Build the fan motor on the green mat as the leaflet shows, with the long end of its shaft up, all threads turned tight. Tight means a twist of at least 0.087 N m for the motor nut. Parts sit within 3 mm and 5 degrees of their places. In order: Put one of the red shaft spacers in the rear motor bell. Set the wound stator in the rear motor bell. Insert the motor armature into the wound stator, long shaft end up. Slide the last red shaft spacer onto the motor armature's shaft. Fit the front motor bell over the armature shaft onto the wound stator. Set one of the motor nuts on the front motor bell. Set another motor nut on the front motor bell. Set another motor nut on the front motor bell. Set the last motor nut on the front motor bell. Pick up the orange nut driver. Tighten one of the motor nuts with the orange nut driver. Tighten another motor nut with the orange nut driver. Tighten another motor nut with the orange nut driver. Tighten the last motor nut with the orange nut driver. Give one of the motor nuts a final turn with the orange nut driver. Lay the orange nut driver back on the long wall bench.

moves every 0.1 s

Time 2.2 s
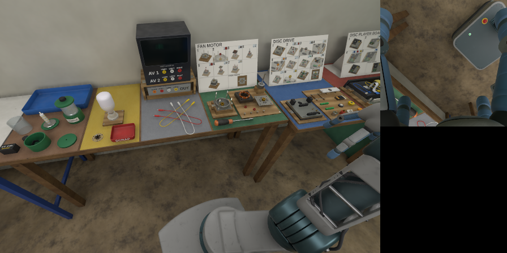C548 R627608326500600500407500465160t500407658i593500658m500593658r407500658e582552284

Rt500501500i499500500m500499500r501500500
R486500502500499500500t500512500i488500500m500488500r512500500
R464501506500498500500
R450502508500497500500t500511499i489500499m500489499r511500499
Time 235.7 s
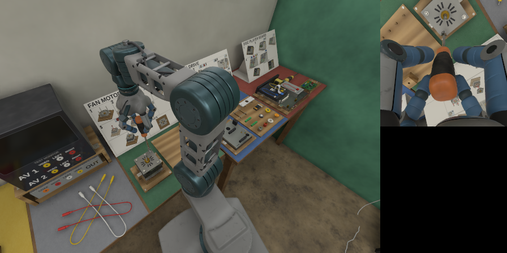C548 R453619360500600500424500565042t500470657i530500657m500530658r470500657e506550311

R500500500499443500500
R500500500500442500500
R500500500500442501500
R500500500500442501500
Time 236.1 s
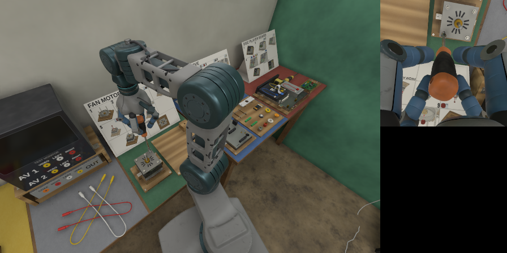C548 R453619360500600500401500485042t500470657i530500657m500530658r470500657e509550315

R500500500500442500500
R500500499500442500500
R500500500500442500500t500504500i497500500m500497500r503500500
R500500501500442500500t500503499i495500498m500495498r505500498
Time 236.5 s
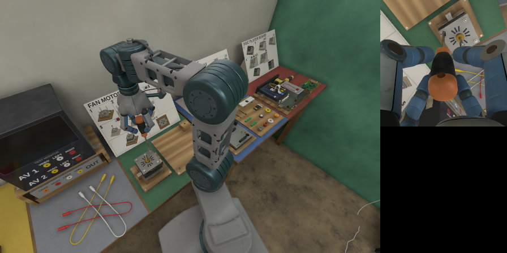C548 R453619360500600500447500415041t500470657i530500657m500530658r470500657e511550317

R500500500500445500500t500503500i497500500m500496500r503500500
R500499500500464500500t500504500i496500500m500495500r504500500
R501499500500485500500
Rt500504500i496500500m500496500r504500500
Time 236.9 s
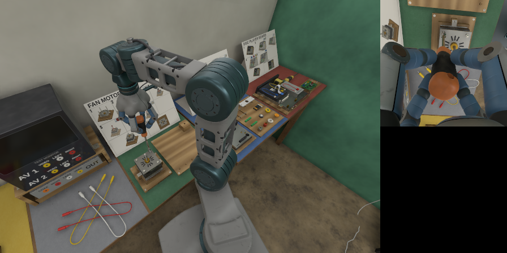C548 R453619360500600500499500400032t500475657i525500657m500525658r474500657e512550319

Rt500499500i496500500m500501500r504500500
Rt500499500i496500501r504500501
Ri501500500r504500500
R500501500500503500500t500504499i496500498m500494498r504500498
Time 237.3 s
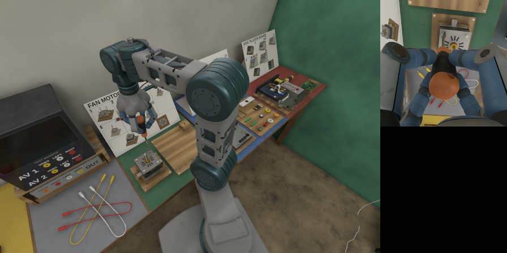C548 R453619360500600500498500400033t500474658i524500658m500526658r478500658e512550319

R500501500500521500500t500508497i490500495m500488495r509500495
R500500500500543500500t500508497i489500495m500487495r509500495
R499500500500556500500t500507497i489500495r510500495
R499500500500558500500t500508497i488500495m500487495r511500495
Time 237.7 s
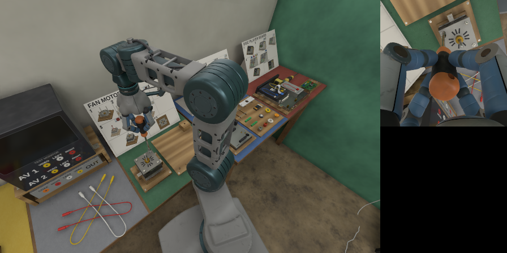C548 R453619360500600500439500420029t500476657i523500657m500524657r479500657e511550317

R500500500500558500500t500509496i486500494m500485494r512500494
R501500500500558500500i486500493m500485493r513500493
R500500500500558500500t500509496
R500500500500558500500r513500494
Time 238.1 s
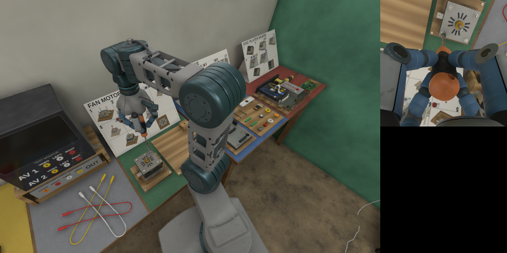C548 R453619360500600500400500494028t500476657i522500657m500523657r479500656e509550314

R500499500500558499500
R500499500500558499500
R500500500500558500500
R500500500500558500500
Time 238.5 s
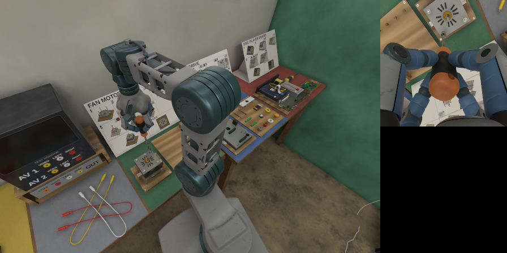C548 R453619360500600500430500571028t500476657i522500657m500523657r479500656e506550311

R500499500500558500500
R500499500500558500500
R500500499500558500500
R500500499500558500500
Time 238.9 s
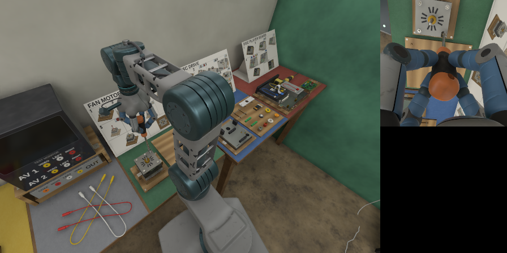C548 R453619360500600500509500600028t500476657i522500657m500523657r479500656e502550307

R500499500500558500500
R500499500500558500500
R500500500500558500500
R500500500500558500500
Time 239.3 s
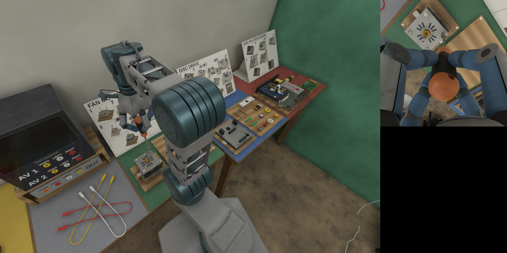C548 R453619360500600500581500558028t500476657i522500657m500523657r479500656e498550304

R500499500500558500500
R500499500500558499500
R500500500500558499500
R500500500500558500500
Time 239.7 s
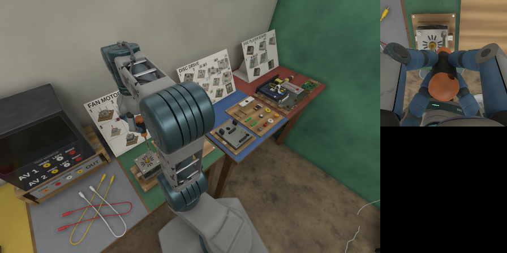C548 R453619360500600500597500477028t500476657i522500657m500523657r479500656e493550301

R500499500501558500500
R500499500501555500500t500508497i489500496m499488495r510500496
R500500499500537500500t500503499i496500498m500495498r504500498
R501500500500515500500t500499500i501500500m500501500r499500500
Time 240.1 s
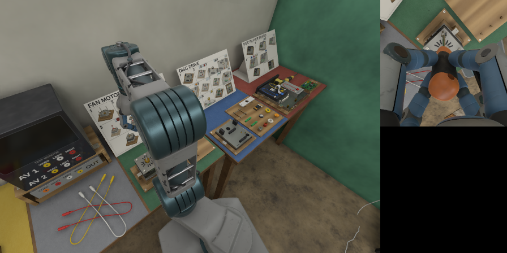C548 R453619360500600500563500422029t500476657i523500657m500524657r478500657e490550298

R501500500500503500500t500497500i503500500m500503500r497500500
R500500500t500495500i505500500m500505500r495500500
hold
Ri504500500r496500500
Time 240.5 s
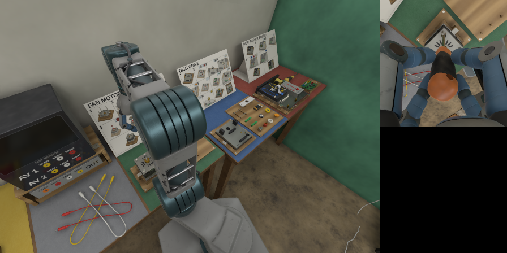C548 R453619360500600500563500422038t500471657i527500657m500529657r474500657e490550298

R500500500500497500500m500502500r496500500
R500500500500478500500t500499500i502500500
R500500500500456500500
R500500500500445500500
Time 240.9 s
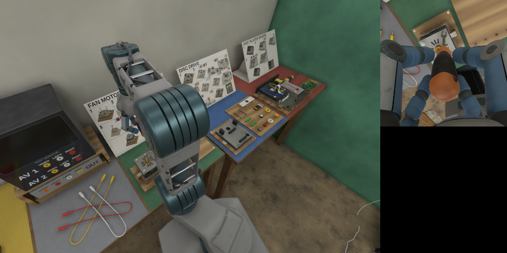C548 R453619360500600500589500455041t500470657i530500657m500530657r470500657e491550299

R500500500500443500500i501500500e512500508
R500500500500442500500
R501500501500442500500
R500499500500442500500
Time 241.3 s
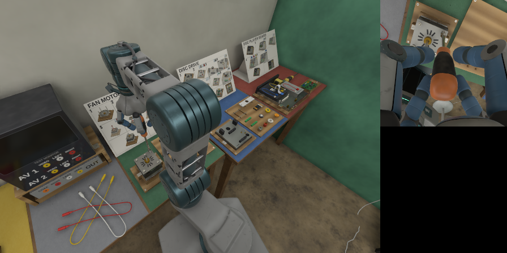C548 R453619360500600501593500538041t500470657i530500657m500530657r470500657e496550302

R500499500499443500500
R501500500499443500500
R501501500500442500500
R500500500500442500500
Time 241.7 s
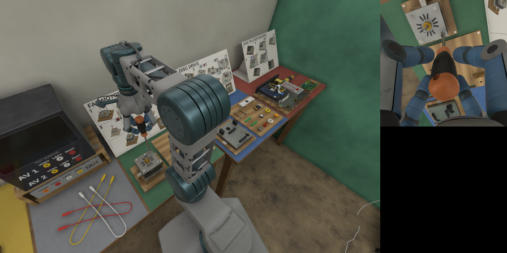C548 R453619360500600501532499595041t500470657i530500657m500530657r470500657e500550305

R500500500499443500500
R500500501499443500500
R500500500500442500500
R500499500500442500500
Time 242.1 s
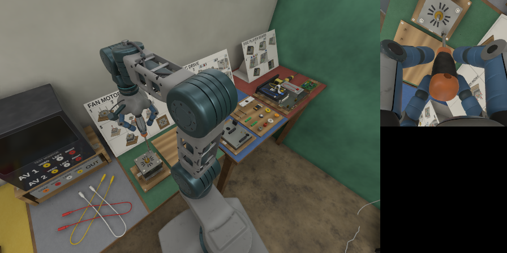C548 R453619360500600500450500586041t500470657i530500657m500530657r470500657e504550309

R500500500499442500500
R500500500499443500500
R500500500500443500500
R500500500500442500500
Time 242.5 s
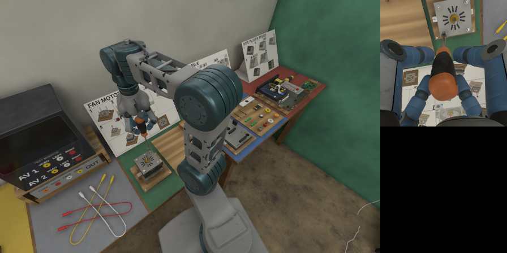C548 R453619360500600500402500519041t500470657i530500657m500530657r470500657e507550313

R500500500500442500500
R500500500500442500500
R500500500500442500500
R500500500499443500500
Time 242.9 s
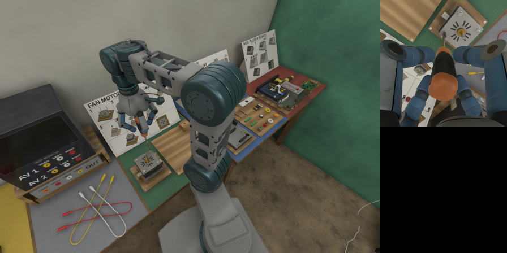C548 R453619360500600500422500438041t500470657i530500657m500530657r470500657e510550316

R500500500499443500500t500503500i497500500m500497500r503500500
R500500500500442501500t500502499i497500499m500496499r503500499
R500500500500445501500t500503500i498500500m500497500r502500500
R501499500500464500500t500504501i496500501m500496501r503500501
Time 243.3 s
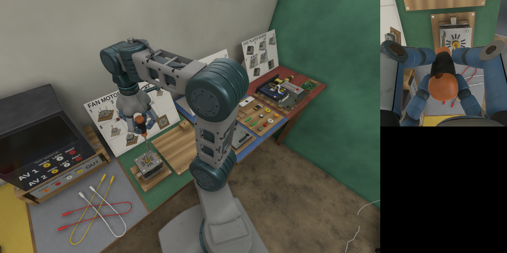C548 R453619360500600500490500401035t500473657i528500657m500527657r473500657e512550319

R500500500500485500500t500503501i497500501m500496501
Rt500504500i496500500m500496500r503500500
Rt500501500i495500500m500499500r505500500
Ri495500500r501500500
R500500500t500503499i498500499m500496498r503500499
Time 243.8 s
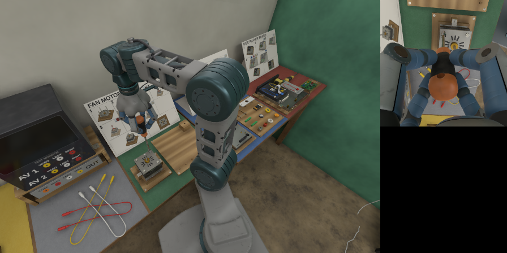C548 R453619360500600500496500400031t500475658i524500658m500525658r475500658e512550319

R500500500500503500500t500507497i492500496m500489496r508500496
R500500500500521500500t500510495i487500493m500484493r514500493
R500500500500543500500t500511495i485500492m500483492r516500492
R500500500500555500500i486500493r515500493
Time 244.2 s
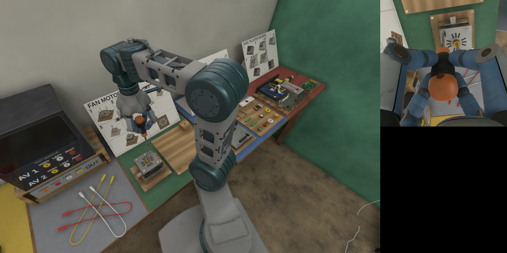C548 R453619360500600500466500406028t500477657i523500657m500523657r476500657e512550318

R500499500500558500500m500484493
R500499500500558500500t500509496
R500499500500558499500
R500499500500558499500
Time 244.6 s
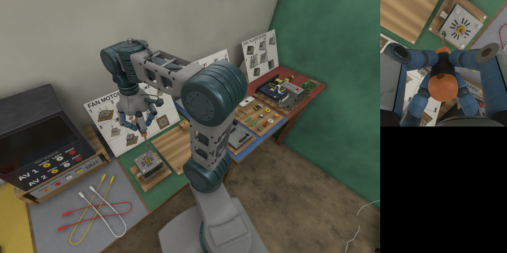C548 R453619360500600500407500464027t500477657i523500657m500523657r476500657e510550315

R500500500500558500500
R501500500500558500500
R501499500500558500500
R500499500500557500500
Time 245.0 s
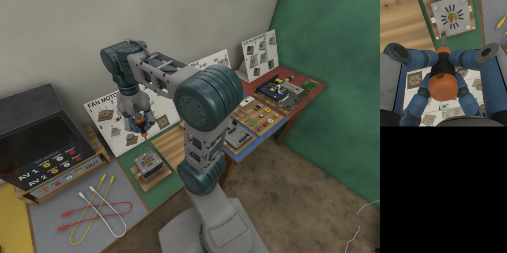C548 R453619360500600500412500548027t500477657i523500657m500523657r476500657e507550312

R500500500500557500500
R500500500500558500500
R500499500500558500500
R500499499500558500500
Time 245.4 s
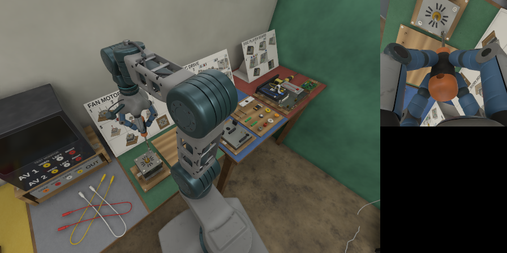C548 R453619360500600500478500598027t500477657i523500657m500523657r476500657e504550308

R500499499500558500500
R500499500500557500500
R500500500500557500500
R500500500500558500500
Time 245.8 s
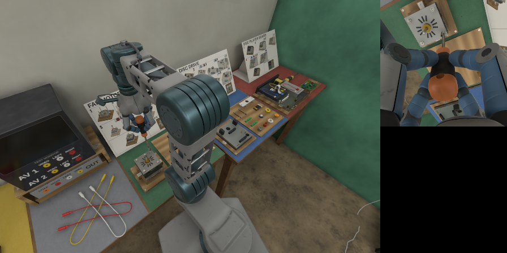C548 R453619360500600500559500581027t500477657i523500657m500523657r476500657e499550304

R500499500500558500500
R500499500500557500500
R500499500500557500500
R500499500500558500500
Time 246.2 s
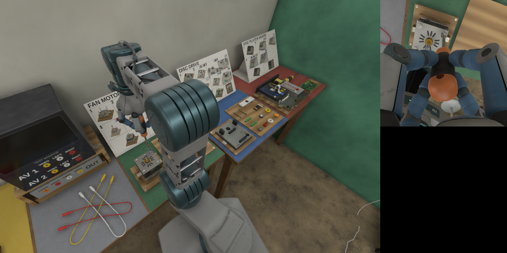C548 R453619360500600500600500509027t500477657i523500657m500523657r476500657e495550301

R500500500500558500500
R500500500501558500500
R500499500501555500500t500507497i489500495m500487495r512500495
R500499499500536500500t500503499i496500498m500495498r505500498
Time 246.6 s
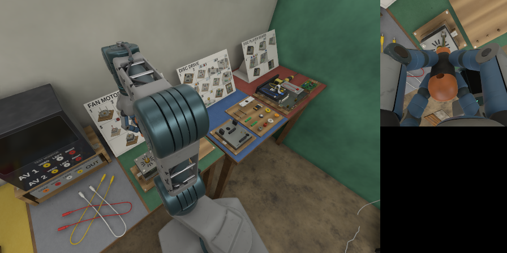C548 R453619360500600500573500431028t500477657i523500657m500523657r476500657e491550298

R500500500500515500500t500499500i501500500m500501500r499500500
Rt500497500i503500500m500503500r497500500
Rt500495500i505500500m500505500r495500500
hold
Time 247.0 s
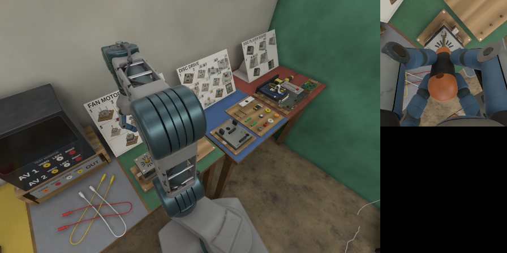C548 R453619360500600500563500422034t500474657i526500657m500526658r473500657e490550298

Rm500504500
Rt500498500i502500500
R501499500500498500500r499500500
R501499500500479500500i501500500
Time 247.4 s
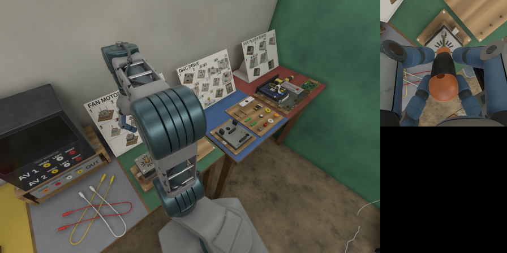C548 R453619360500600500564500423041t500470657i529500657m500530658r470500657e490550298

R500500500500456500500
R500500500500445500500
R500500500500443500500
R500500500500442500500
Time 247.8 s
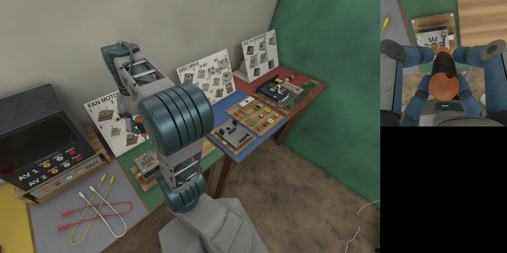C548 R453619360500600500599500485041t500470657i530500657m500530658r470500657e493550300

R500500500500442500500e512500510
R500500500500443500500
R501500500499443500500
R500500500499442500500
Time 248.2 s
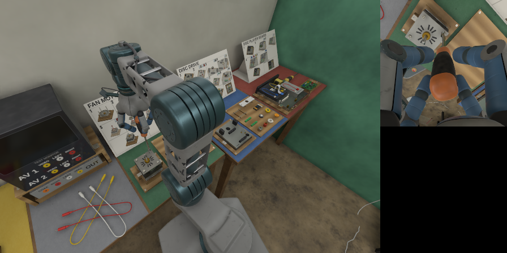C548 R453619360500600500577500564041t500470657i530500657m500530658r470500657e498550304

R500500501500442500500
R501500501500443500500
R501500500500443500500
R500500500499443500500
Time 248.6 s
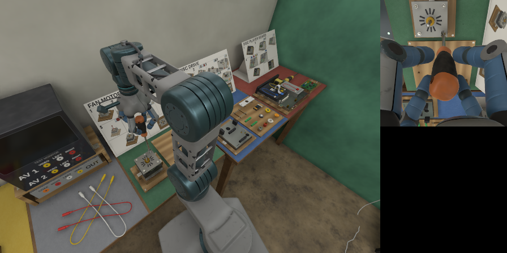C548 R453619360500600501502499600041t500470657i530500657m500530658r470500657e502550307

R500500500499443500500
R500500500500442500500
R500500500500442500500
R500500500500443500500
